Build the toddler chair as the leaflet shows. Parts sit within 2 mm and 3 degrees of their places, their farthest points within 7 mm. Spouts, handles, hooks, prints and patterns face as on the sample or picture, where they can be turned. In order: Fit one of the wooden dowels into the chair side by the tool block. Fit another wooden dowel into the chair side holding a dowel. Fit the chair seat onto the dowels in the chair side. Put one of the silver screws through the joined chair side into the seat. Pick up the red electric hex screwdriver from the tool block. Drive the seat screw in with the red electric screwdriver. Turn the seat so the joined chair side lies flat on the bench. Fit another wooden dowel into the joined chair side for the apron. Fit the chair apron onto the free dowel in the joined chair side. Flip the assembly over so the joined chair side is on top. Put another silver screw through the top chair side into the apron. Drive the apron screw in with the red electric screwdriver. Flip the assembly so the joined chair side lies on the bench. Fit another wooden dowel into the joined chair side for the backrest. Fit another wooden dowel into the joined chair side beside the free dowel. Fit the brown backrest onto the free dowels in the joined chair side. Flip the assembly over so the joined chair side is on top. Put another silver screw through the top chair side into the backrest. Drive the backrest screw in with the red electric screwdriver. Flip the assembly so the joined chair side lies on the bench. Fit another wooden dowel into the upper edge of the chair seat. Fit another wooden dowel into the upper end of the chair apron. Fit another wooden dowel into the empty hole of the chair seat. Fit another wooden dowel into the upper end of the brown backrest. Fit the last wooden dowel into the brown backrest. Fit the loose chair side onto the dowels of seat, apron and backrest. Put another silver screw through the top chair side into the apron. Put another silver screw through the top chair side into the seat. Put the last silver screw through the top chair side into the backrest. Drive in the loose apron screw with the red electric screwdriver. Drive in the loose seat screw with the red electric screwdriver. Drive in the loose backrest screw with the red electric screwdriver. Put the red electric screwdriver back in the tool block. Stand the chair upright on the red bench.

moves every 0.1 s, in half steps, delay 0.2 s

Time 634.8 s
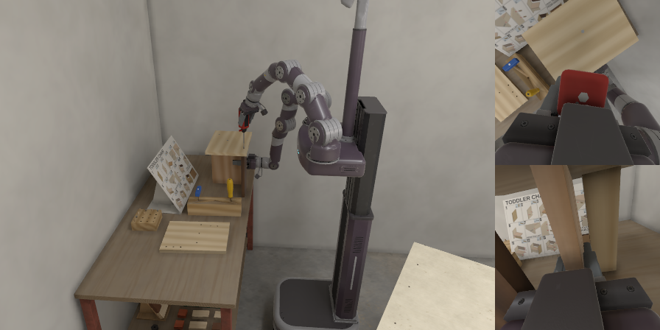C527 R479751753401500510510501599022e550686732 L494683725473591531577501564046e542598654

L501516498
L502516497
L502516497
hold
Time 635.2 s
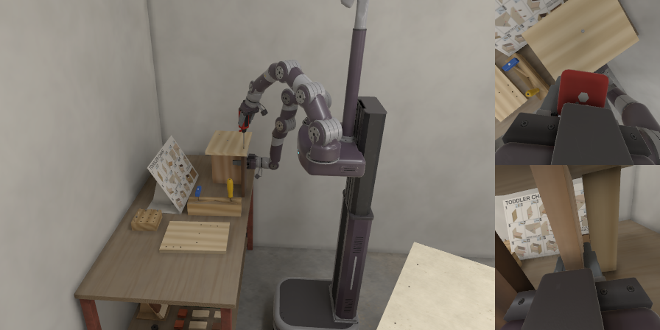C527 R479751753401500510510501599022e550686732 L494683725473591531577501564046e542598655

L501516498
hold
hold
hold
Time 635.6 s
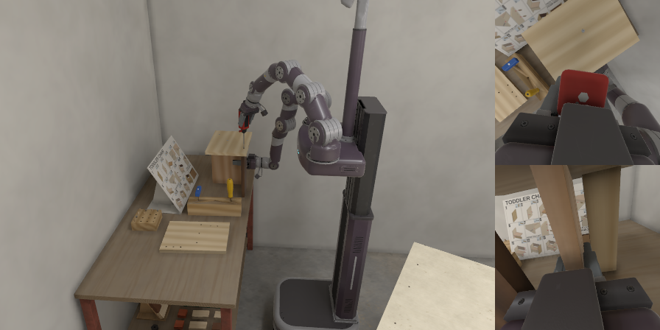C527 R479751753401500510510501599022e550686732 L494683725473591531577501564046e542598655

hold
hold
hold
hold
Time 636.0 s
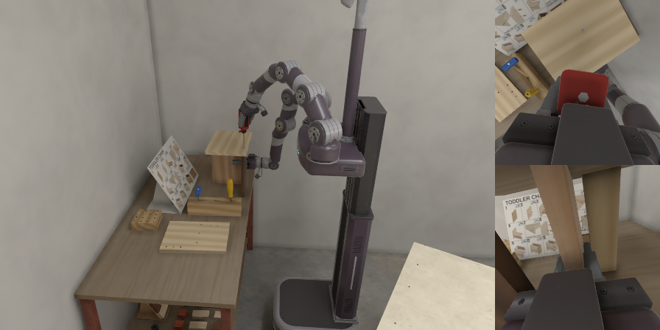C527 R479751753401500510510501599022e550686732 L494684725473591531577501564046e542598655

hold
hold
hold
hold
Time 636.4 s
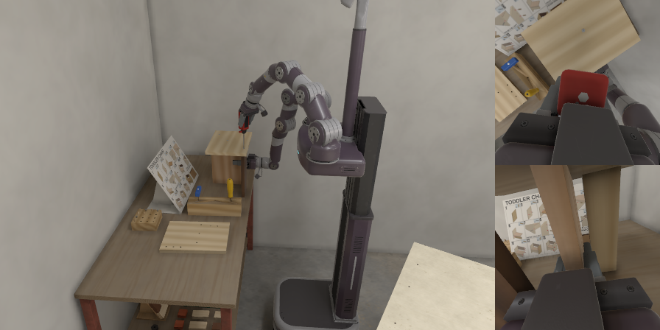C527 R479751753401500510510501599022e550686732 L494684725473591531577501564046e542599655

hold
hold
hold
hold
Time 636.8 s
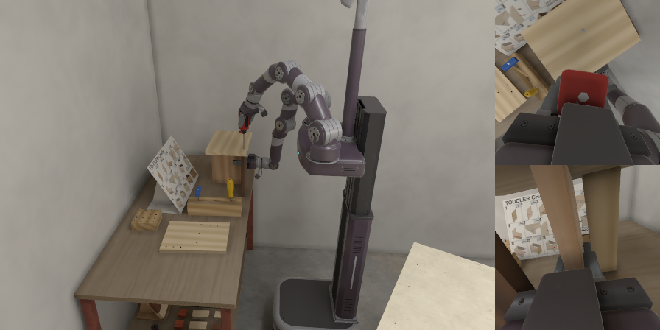C527 R479751753401500510510501599022e550686732 L494685725473591531577501564046e542599655

hold
L502506497
hold
L502508497
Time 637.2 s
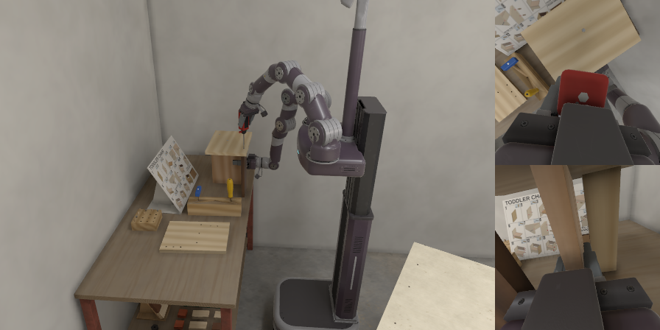C527 R479751753401500511511501599022e550685732 L494685725473591531576501564046e542599655

hold
hold
L501508498
hold
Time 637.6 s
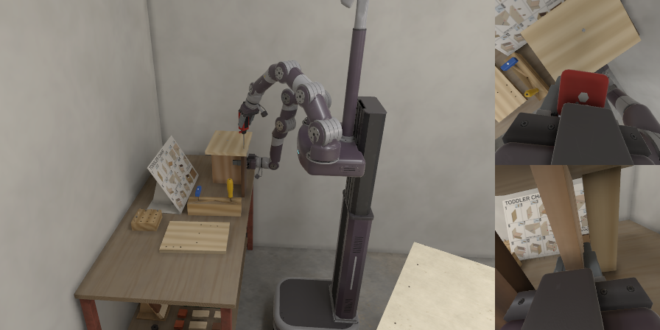C527 R479751753401499511511501599022e550686732 L494685725473591531576501564046e542599655

L501510498
hold
hold
L502510497
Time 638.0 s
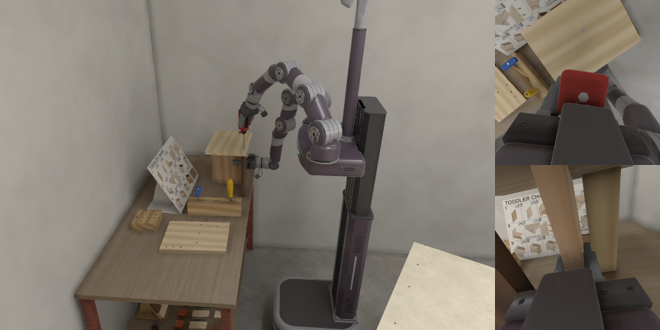C527 R479751753401499511511501599022e550686732 L494685725473591531576501564046e542599655

L502512497
hold
hold
L501512498
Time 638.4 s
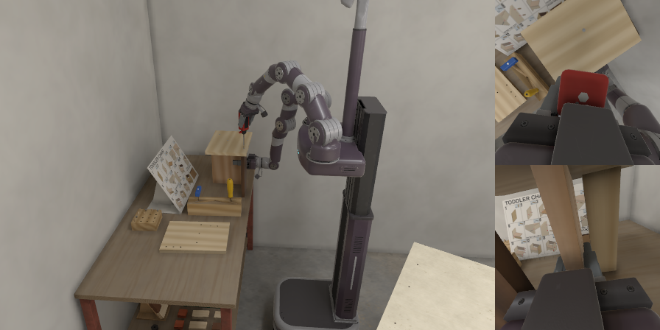C527 R479751753401499511511501599022e550686732 L494685725473591531576501565046e542599655

hold
L501514498
hold
hold
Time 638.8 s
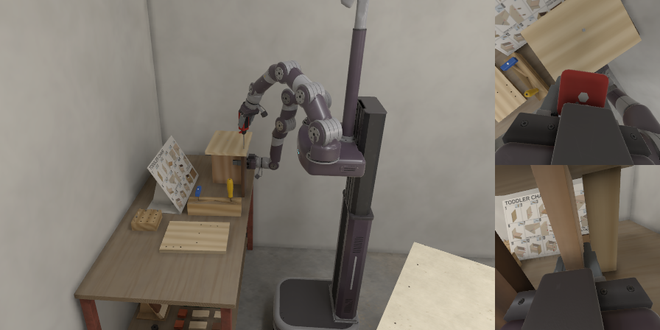C527 R479751753401500511511501599022e550686732 L494685725473591531576501565046e542599655

hold
hold
hold
hold
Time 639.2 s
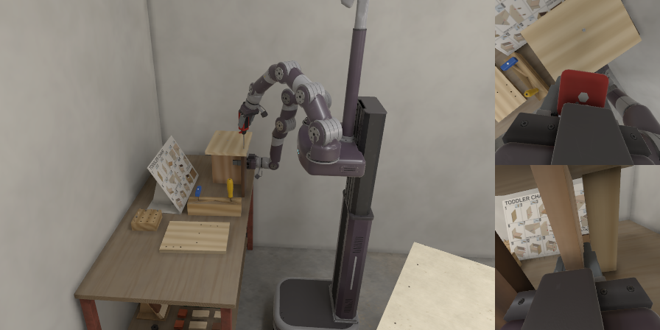C527 R479751753401500511511501599022e550686732 L494685725473591531576501565046e542599655

hold
hold
hold
hold
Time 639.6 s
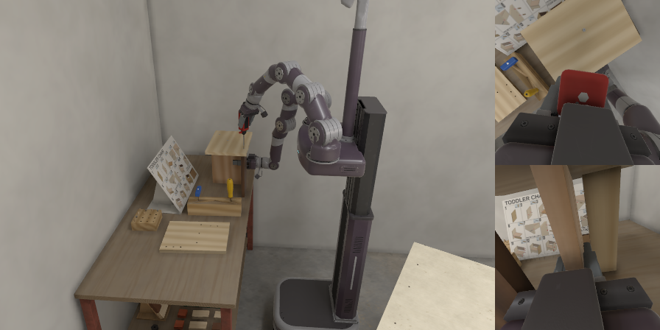C527 R479751753401500511511501599022e550686732 L494685725473591531576501565046e542599655

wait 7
L504510498
L504506498
L501498498
L501488498
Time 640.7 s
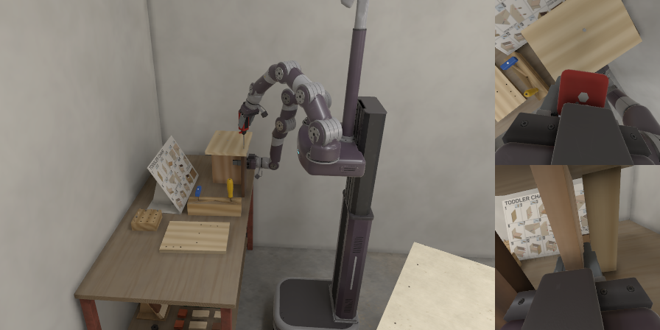C527 R479751753401499511511501599022e550686732 L494685725472591531576501565046e542599655

L502470497
L504452498
L506436499
L507440497
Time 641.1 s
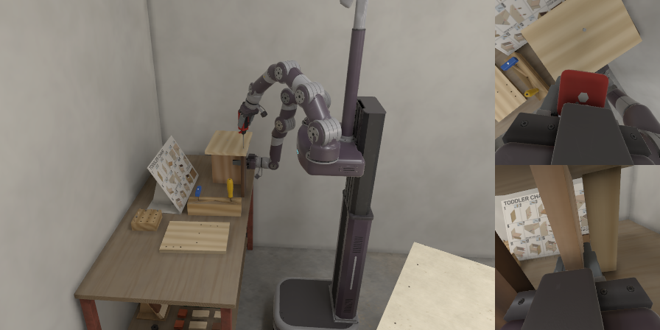C527 R479750753401500512512501599022e550685732 L494685725473591531577501564046e542599655

L502464497
L501476498
L501488498
hold
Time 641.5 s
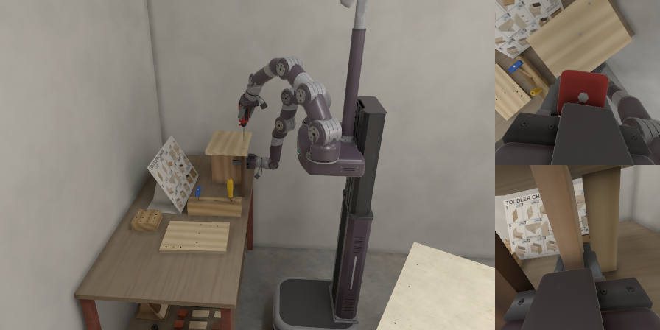C527 R478751753400499509509501600022e550686733 L494674725474591531579502562046e543594652

hold
L498496484500498500500
L491498470
L483502450498494499500
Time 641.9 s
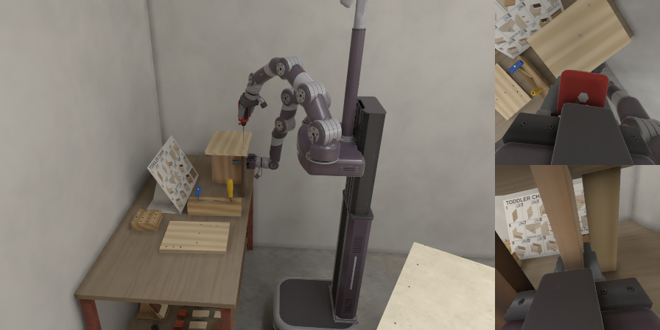C527 R478751753400500510510501600022e550685733 L494673725474591531579502562046e543594652

L474504430497490501500
L468504411497488501500
L467506399496486499500
L468506392496486499500
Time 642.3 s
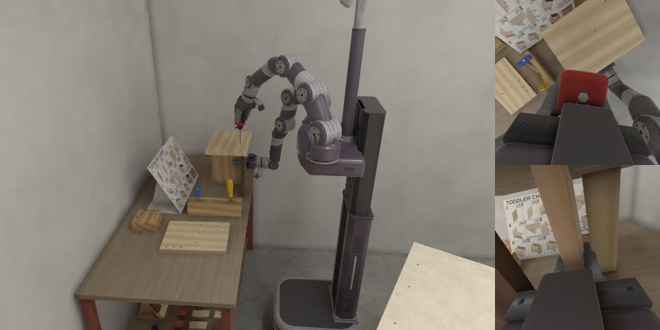C527 R478751753400499509509501600022e550685733 L489675713472592529575502566046e542590647

L473508389496486499500
L479508387494484498500
L486508387494484498500
L490508388494484498500
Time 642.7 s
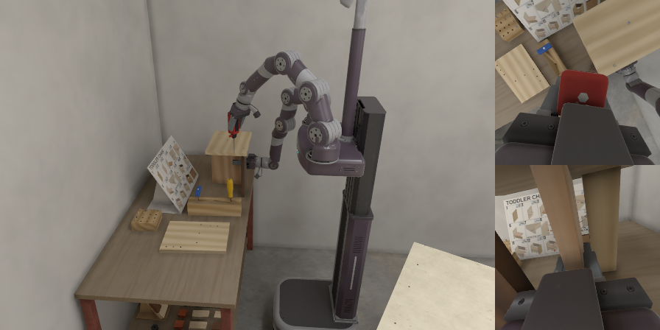C527 R478751753400499509509501600022e550686733 L482677690470593523568503574046e540585636

L496508387495484497500
L501508386497484498500
L509508386496482499500e504480457
L513508386494482498500
